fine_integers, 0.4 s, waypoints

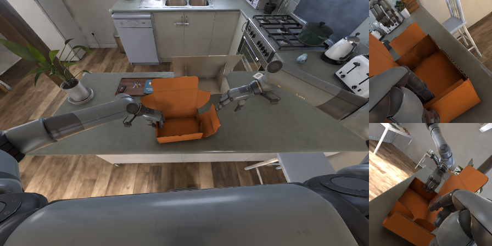R 501 -248 167, 1 25 -97, 3 97 25, 79, tips 16 -6 123, 29 102 125, 6 77 122, -14 64 116. L 485 121 62, 0 0 -100, -10 100 0, 3, tips 17 -36 123, 24 -54 125, 6 -56 124, -13 -57 121. Base. Head -4 57. Camera 118 -5 650, 54 -4 -84, -7 -100 0
50134,-24751,16678,544,31064,3902,7912,1623,-642,12294,2862,10172,12459,560,7668,12247,-1418,6374,11620,48512,12107,6186,1527,-31355,46,320,1675,-3552,12307,2415,-5446,12471,560,-5598,12409,-1345,-5670,12056,0,0,0,-655,9996

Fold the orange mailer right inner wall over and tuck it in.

50260,-24751,16615,548,31077,3904,9600,1669,-1304,12210,2862,10572,12359,560,10744,12488,-1805,10708,12091,48495,12129,5606,1585,-31289,29,0,2423,-7362,10223,2215,-3057,11183,560,-4798,12091,-1345,-4971,11760,1,0,-2,-653,9996
